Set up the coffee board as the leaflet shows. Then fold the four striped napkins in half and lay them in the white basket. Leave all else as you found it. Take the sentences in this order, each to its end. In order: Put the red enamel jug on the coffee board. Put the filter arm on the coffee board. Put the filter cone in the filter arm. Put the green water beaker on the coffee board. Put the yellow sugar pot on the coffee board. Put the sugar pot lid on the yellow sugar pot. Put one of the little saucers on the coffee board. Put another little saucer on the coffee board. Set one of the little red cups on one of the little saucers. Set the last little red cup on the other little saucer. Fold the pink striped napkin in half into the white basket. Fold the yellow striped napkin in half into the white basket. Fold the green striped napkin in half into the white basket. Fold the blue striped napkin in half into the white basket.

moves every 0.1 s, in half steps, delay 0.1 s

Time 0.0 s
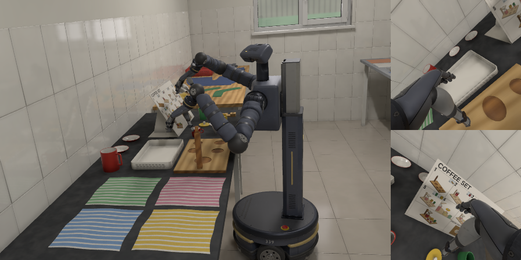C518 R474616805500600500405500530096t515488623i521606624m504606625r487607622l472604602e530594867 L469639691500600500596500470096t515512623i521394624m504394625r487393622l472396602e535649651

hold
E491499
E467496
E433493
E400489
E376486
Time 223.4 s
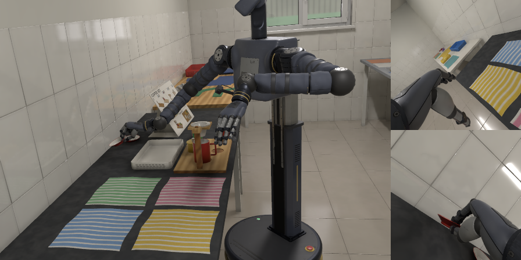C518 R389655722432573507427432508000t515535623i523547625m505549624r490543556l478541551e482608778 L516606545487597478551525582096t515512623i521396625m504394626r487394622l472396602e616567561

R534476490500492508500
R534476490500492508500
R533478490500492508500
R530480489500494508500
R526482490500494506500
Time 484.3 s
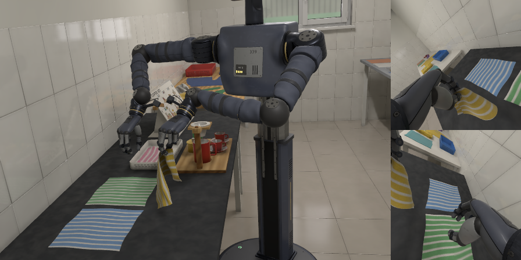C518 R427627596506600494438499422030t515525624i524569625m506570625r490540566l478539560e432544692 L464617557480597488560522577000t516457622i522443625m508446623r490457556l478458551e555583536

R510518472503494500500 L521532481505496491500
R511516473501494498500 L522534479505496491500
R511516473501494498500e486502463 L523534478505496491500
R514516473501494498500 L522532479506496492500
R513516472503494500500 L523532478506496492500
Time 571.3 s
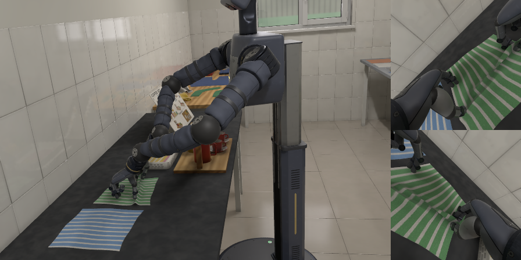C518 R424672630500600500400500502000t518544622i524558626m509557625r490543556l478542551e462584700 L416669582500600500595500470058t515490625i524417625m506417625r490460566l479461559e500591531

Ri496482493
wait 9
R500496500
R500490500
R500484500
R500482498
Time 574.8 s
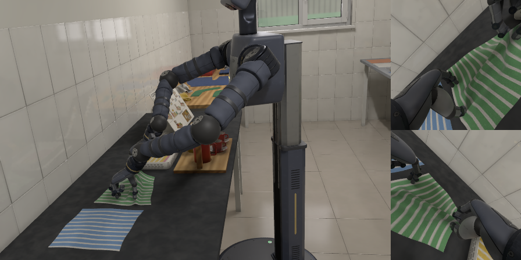C518 R423660629500600500400500502000t519544622i524558626m510557626r490543556l478542551e459578702 L416669582500600500595500470058t515490625i524417625m506417625r490460566l479461559e500591531

R499480496
R499482496
hold
hold
hold
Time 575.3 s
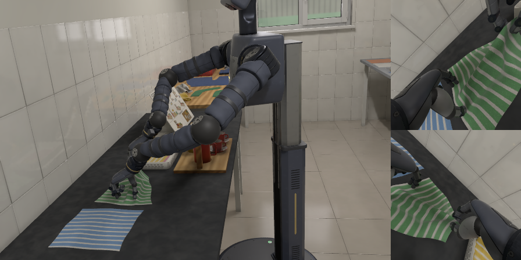C518 R423656628500600500400500502000t519544622i524558626m510557626r490543556l478542551e459576702 L416669582500600500595500470058t515490625i524417625m506417625r490460566l479461559e500591531

hold
hold
hold
R500498500
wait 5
R500494498
R501486496
R499480494
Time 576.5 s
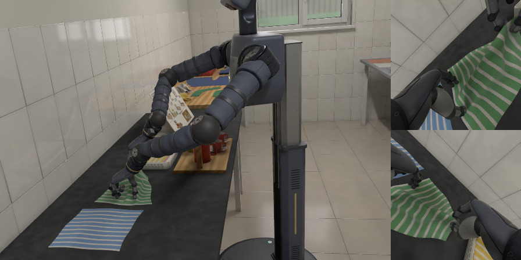C518 R423654627500600500400500502000t519544622i524558626m510557626r490543556l478542551e459576702 L416669582500600500595500470058t515490625i524417625m506417625r490460566l479461559e500591531

R499480494
R499480494e495484495
R499480494
R499486496
hold
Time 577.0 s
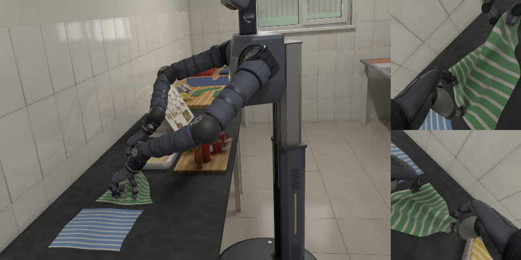C518 R423650626500600500400500502000t518544622i524558626m510557626r490543556l478542551e458573701 L416669581500600500595500470058t515490625i524417625m506417625r490460566l479461559e500591531

hold
hold
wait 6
Li500499500m500499500
L500502508t500502500i500498500m500498500
L501506515i500498500m500498500
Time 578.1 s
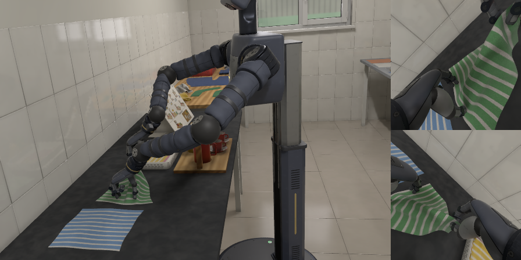C518 R423650626500600500400500502000t518544622i524558626m510557626r490543556l478542551e458573701 L416669582500600500595500470058t515490625i524417625m506417625r490460566l479461559e500591531

L501512518
L501514515
L500514510
L501512504
hold
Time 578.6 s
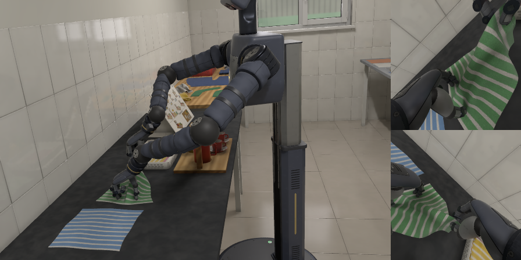C518 R423650626500600500400500502000t518544622i524558626m510557626r490543556l478542551e458573701 L416672585500600500595500470061t515491625i524415625m506415625r490460566l479461559e499593534

L500504500
hold
Lt500497500i500502500m500502500
Lt501488499i500506500m500505499r500500498l500500499
Lt501481498i499509500m500509499r500500497l500500497
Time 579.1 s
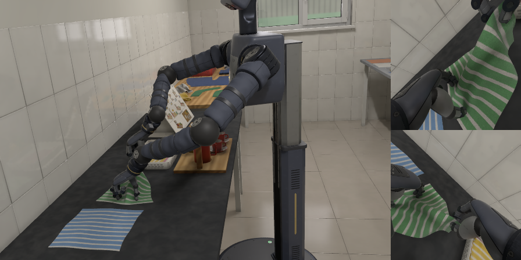C518 R423649626500600500400500502000t518544622i524558626m510557626r490543556l478542551e458573701 L416673585500600500595500470060t515492625i524416625m506416625r490460566l479461559e499593535

Lt501479497i499509499m500509498l501500497
Lt501487498i500508499m500508499r500500497
Lt500497500i500506499m500505500r500500497l501499498
Lt500501501i500504500m500503501l500500498
Lt499504501i500501500m500500501r499500500l500500499
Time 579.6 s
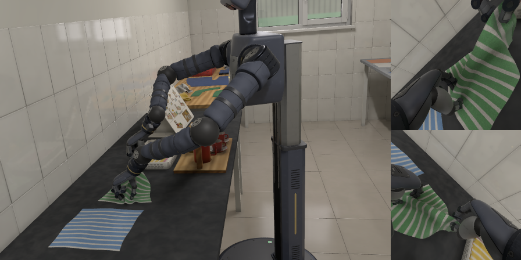C518 R423650626500600500400500502000t518544622i524558626m510557626r490543556l478542551e458573701 L416673585500600500595500470029t516472623i523428625m506428624r491460561l479460555e499593535

Lt499508502i500497501m500497501r500500502l500500502
Lt499510502i501495501m500495501r500499504l500500504
Lt500510501
Lt500509500r500500502
Lt500508500i500499500m500499500r500500502l500500501
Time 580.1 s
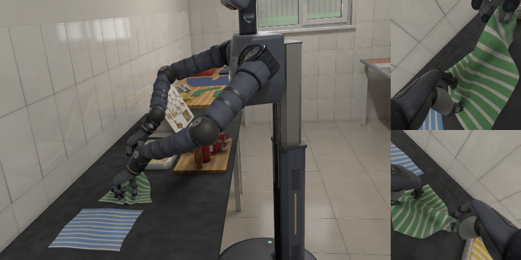C518 R423649626500600500400500502000t518544622i524558626m510557626r490543556l478542551e458573701 L416673585500600500595500470041t515480624i524424626m506424625r490459565l479461558e499593535

Lt500507500r500500501
Lt500501500i500501500
Lt500491499i499504499m500503499r500500499
Lt501482498i499508499m500507499r500500497l500500498
Lt502476495i499512498m500510497
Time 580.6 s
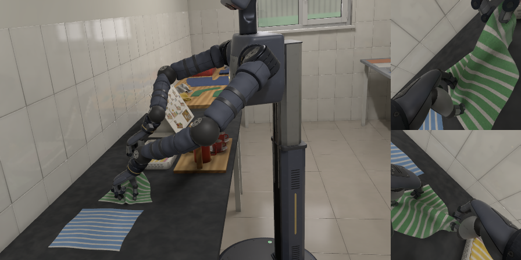C518 R423649626500600500400500502000t518544622i524558626m510557626r490543556l478542551e458573701 L416673585500600500595500470037t515479624i523427625m506427624r490460565l479461559e499593535

L500500500t502475494i499512498m500511497r500500497l501500497
Lt501485496i499509498m500509498r500500497
Lt500496500m500505500l501499498
Lt499504502i500502500m500502501r500500497l500500498
Lt499507503i501500501m500499502l500500498
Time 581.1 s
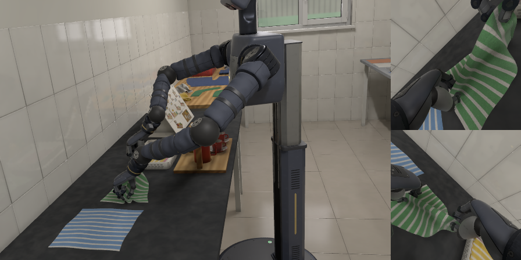C518 R423650626500600500400500502000t518544622i524558626m510557626r490543556l478542551e458573701 L416673585500600500595500470003t517457619i522439623m506439622r491460561l479460555e499593535

Lt499507503i501499502r500500497l500500498
Lt499515504i501492502m500493502r499499505l500501506
Lr499498505l500501506
Li501493501r500500506
Lt500505500r500501503
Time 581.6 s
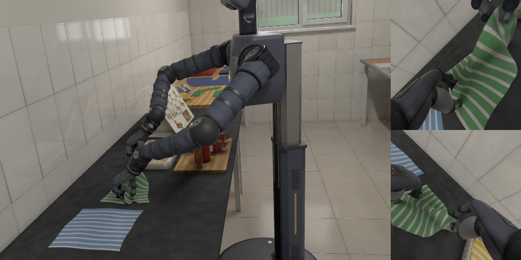C518 R423649626500600500400500502000t518544622i524558626m510557626r490543556l478542551e458573701 L416673585500600500595500470025t515472624i524432625m506432625r490459564l479461559e499593534

Lt500505500i500499500r500501501
Lr500500501
hold
Lt500502501
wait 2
Lt500501500
Lt500494499i500503500m500502500r500500499
Lt500497500r500501500
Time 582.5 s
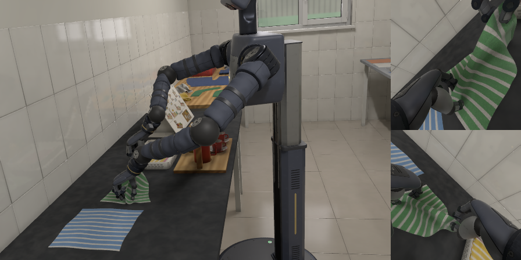C518 R423649626500600500400500502000t518544622i524558626m510557626r490543556l478542551e458573701 L416673585500600500595500470029t515475624i524431625m506432625r490460566l479461559e499593534

Lt501492498i500503499m500503499r500500499l500500499
Lt501485496i499506498m500506498r500500497l501500497
R500500500 Lt501485496i499506498m500506498
Lt500492498i499503499r500500497l501499497
Lt500495499i500503500m500503500r500500497
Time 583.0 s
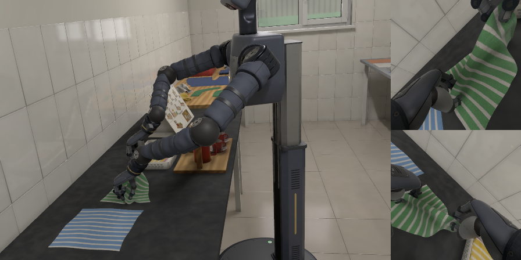C518 R423650626500600500400500502000t518544622i524558626m510557626r490543556l478542551e458573701 L416673585500600500595500470008t516461621i523438624m506438623r490460563l479461557e499593535

Lt500496499i500503500m500503500r500500497l500500498
Lt501492497i500506499m500505498r500500497l500500498
L498498500t501489496i499507498m500507498r500500497l500500498
Lt502486494i499508497m499508497l500499498
Lt502484493i499510497m499509497r500499498l500499498
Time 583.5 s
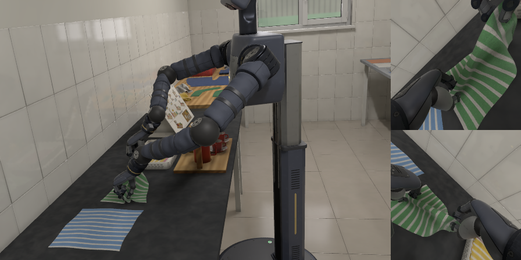C518 R423649626500600500400500502000t518544622i524558626m510557626r490543556l478542551e458573701 L416673585500600500595500470000t516456620i523442623m506442623r490460559l479460553e499593535

hold
Lt503482491i498511496m500510495l500499499
L500498502t503480491i498512496m500511495r499499499
Lm499512495
L500498500t502480490i498514495r500499499
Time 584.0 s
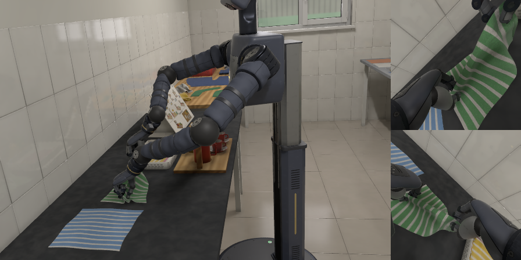C518 R423649626500600500400500502000t518544622i524558626m510557626r490543556l478542551e458573701 L416673585500600500595500470000t516455621i523442624m507443624r490459557l478459551e499593535

Lt502479490m499513494r500498499
Li497515494m500513493
Lm500513493
Lt503478489i497516494m500514493
hold
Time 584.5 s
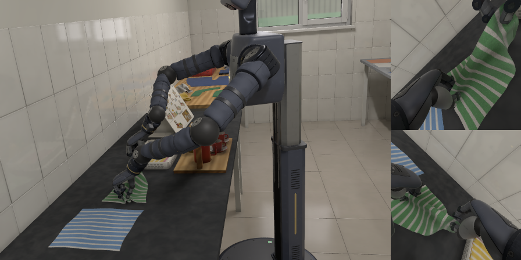C518 R423649626500600500400500502000t518544622i524558626m510557626r490543556l478542551e458573701 L416673585500600500595500470000t516455621i523441625m506443624r490457556l478459551e499593534

hold
Lt502477488i497516493m498514493
Li497516493
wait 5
L500490500
L500480498
R502498502 L501468496
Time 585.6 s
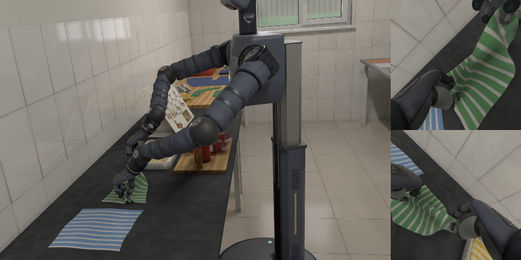C518 R423649626500600500400500502000t518544622i524558626m510557626r490543556l478542551e458573701 L416671585500600500595500470000t516455621i522442625m508444625r490457556l478459551e499592534

R501498504 L501462494
R501496504 L499454494
R501494506 L500448492
R499492506 L501444494
R499492506 L501444494e498470479
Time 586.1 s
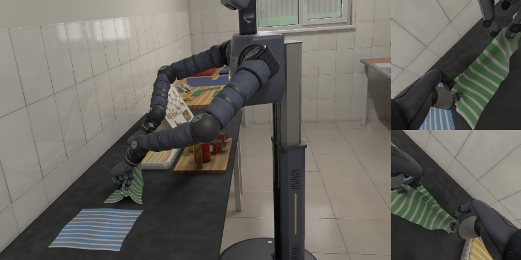C518 R423649627500600500400500502000t518544622i524558626m510557626r490543556l478542551e458572702 L416660584500600500596500470000t516455622i522442625m508444625r490457556l478459551e500587528

R502486502 L501444496e497468481
R502482502 L501446496e499472484
R500474500 L500446500e498476487
R500470500 L500448500e498476487
R500466500 L500452500
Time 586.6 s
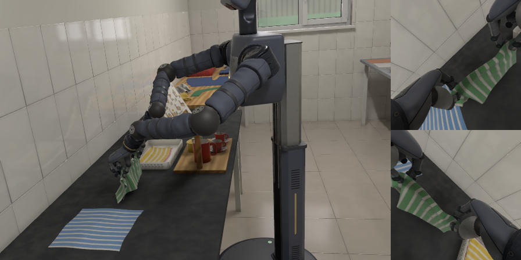C518 R423645628500600500400500502000t518544622i524558626m510557626r490543556l478542551e457570704 L416647583500600500596500470000t516455622i522442625m508444625r490457556l478459551e500581525

R500464500 L502456500
R500468502 L502464500
R502474500 L500474500
R502486500 L500486500
R500496500
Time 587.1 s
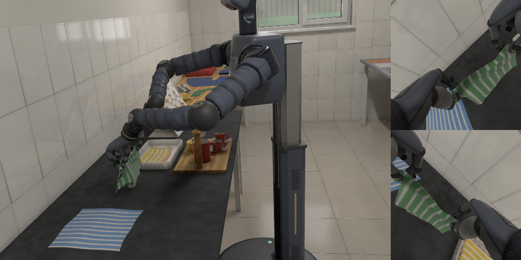C518 R423636628500600500400500502000t518544622i524558626m510557626r490543556l478542551e457566705 L416636583500600500595500470000t516455622i522442625m508444625r490457556l478459551e499577523

hold
hold
hold
hold
hold
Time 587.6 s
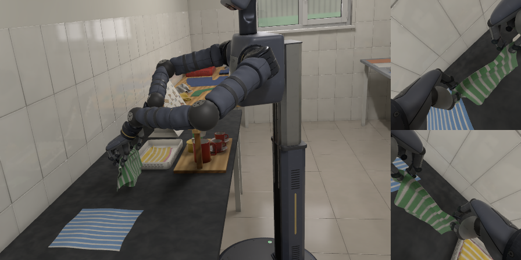C518 R423636628500600500400500502000t518544622i524558626m510557626r490543556l478542551e457566705 L416636583500600500595500470000t516455622i522442625m508444625r490457556l478459551e499576523

hold
hold
hold
hold
hold
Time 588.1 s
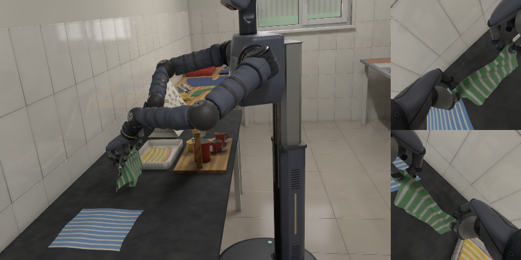C518 R423636628500600500400500502000t518544622i524558626m510557626r490543556l478542551e457566705 L416636583500600500595500470000t516455622i522442625m508444625r490457556l478459551e499576523

hold
hold
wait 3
R500496500 L500500500
R500490500500498500500 L500502500
R502484502500494500500e498482508 L502502500
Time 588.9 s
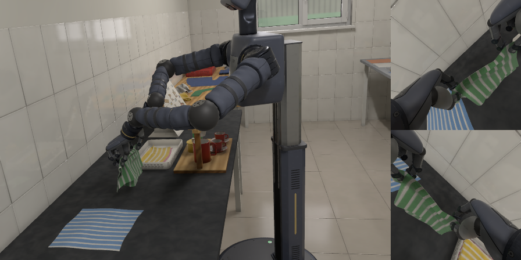C518 R423635628500600500400500502000t518544622i524558626m510557626r490543556l478542551e457566705 L416636583500600500595500470000t516455622i522442625m508444625r490457556l478459551e499576523

R504478503500492500500 L504502503500498500500
R503474505500490500500 L507502505
R503472505500488500500 L509502508500498500500
R503474507500488500500 L511498508500496500500
R503476507500488500500 L512494510500494500500
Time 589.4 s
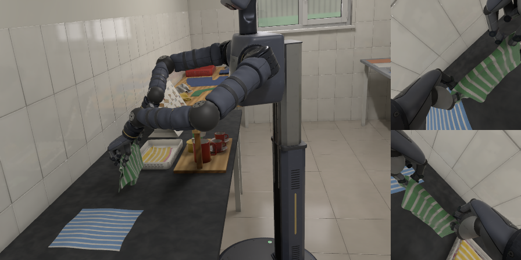C518 R424628629500600500400500492000t519544622i524558626m510557626r490543556l478542551e457560709 L418636584500600500596500472000t516455622i522442625m508444625r490457556l478459551e500577523

R506482511500488500500 L514492513496494501500
R506484513500488500500 L515490515494496501500
R507484518500488500500 L519488520489494502500
R506484520500488500500 L520488522485492503500
R508486522500490500500 L520488522485492503500
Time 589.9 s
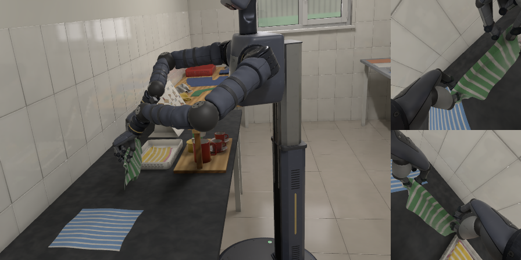C518 R425624632499600500402499482000t519544622i524558626m510557626r490543556l478542551e458558715 L422634588498600494597500477000t516455622i522442625m508444625r490457556l478459551e499577523

R508488522500490500500 L518488522485492503500
R506490520500492500500 L519488520487492504500
R505492517500492500500 L519488518487492502500
R505494515500492500500 L517490518490494500500
R506496513e506490520 L513490515491494502500
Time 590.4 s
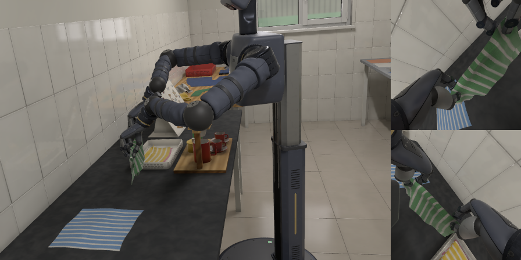C518 R427621638499600500404499473000t519544622i524558626m510556626r490543556l478542551e461555723 L427631593497598481599500485000t516455622i522442625m508444625r490457556l478459551e494578529

R504498509500496500500e504492511 L510494510494496501500
R503498507e503494507 L507496505496498499500
hold
hold
hold
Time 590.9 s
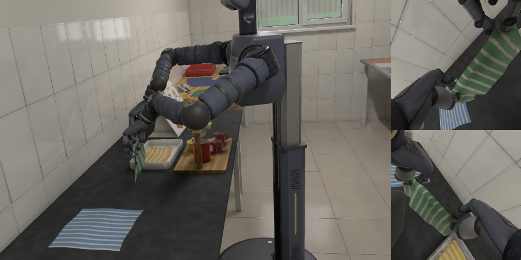C518 R428621639499600500404499471000t519544622i524558626m510556626r490543556l478542551e461554725 L428629594497597478599500487000t516455622i522442625m508444625r490457556l478459551e493578530

hold
hold
hold
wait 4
R502498502500498500500 L504500503500498500500
R503498505500496500500 L507500505500496500500
